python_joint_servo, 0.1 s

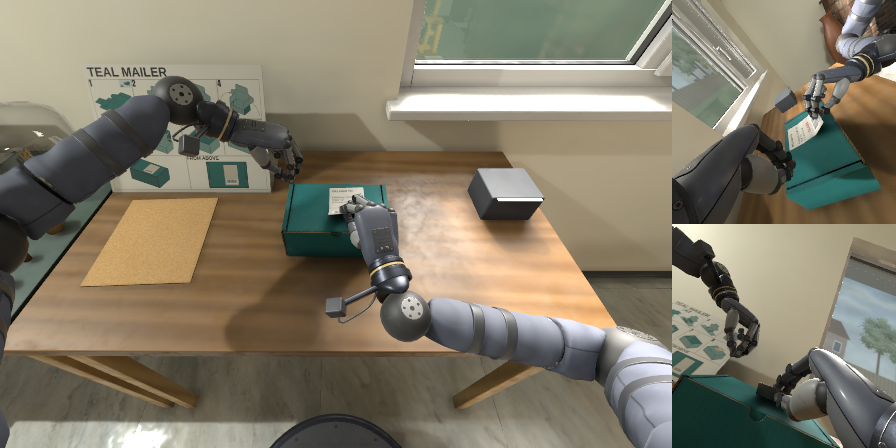R joints 38 37 -77 126 128 65 -83, 510 -24 892, 82 33 -47, 50 -1 87, 0, tips 15 40 124, 24 52 125, 7 52 125, -10 43 56, -22 42 51. L joints 76 41 -68 83 115 -63 -48, 585 99 923, 4 -26 -97, -15 95 -26, 0, tips 15 -43 123, 24 -51 125, 6 -52 124, -10 -41 60, -22 -40 55. Torso joints 587. Base. Head 0 49. Camera 128 0 1295, 66 0 -75, 0 -100 0
right.servo_j([0.659, 0.641, -1.344, 2.191, 2.239, 1.140, -1.445])
right.gripper.move(0.000)
right.move_thumb(0.015, 0.040, 0.124)
right.move_index(0.024, 0.052, 0.125)
right.move_middle(0.007, 0.052, 0.125)
right.move_ring(-0.010, 0.043, 0.056)
right.move_little(-0.022, 0.042, 0.051)
left.servo_j([1.326, 0.715, -1.195, 1.445, 2.002, -1.093, -0.846])
left.gripper.move(0.000)
left.move_thumb(0.015, -0.043, 0.123)
left.move_index(0.024, -0.051, 0.125)
left.move_middle(0.006, -0.052, 0.124)
left.move_ring(-0.010, -0.041, 0.060)
left.move_little(-0.022, -0.040, 0.055)
torso.move(0.587)
base.move(0.000, 0.000, 0.000)
head.move(0.000, 0.851)

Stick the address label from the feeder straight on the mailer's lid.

right.servo_j([0.661, 0.642, -1.343, 2.192, 2.244, 1.140, -1.448])
right.move_thumb(0.016, 0.050, 0.120)
right.move_index(0.022, 0.047, 0.123)
right.move_middle(0.006, 0.046, 0.122)
right.move_ring(-0.011, 0.043, 0.056)
right.move_little(-0.022, 0.042, 0.050)
left.move_thumb(0.016, -0.046, 0.122)
left.move_index(0.023, -0.048, 0.124)
left.move_middle(0.005, -0.052, 0.124)
left.move_ring(-0.010, -0.041, 0.059)
left.move_little(-0.021, -0.040, 0.055)
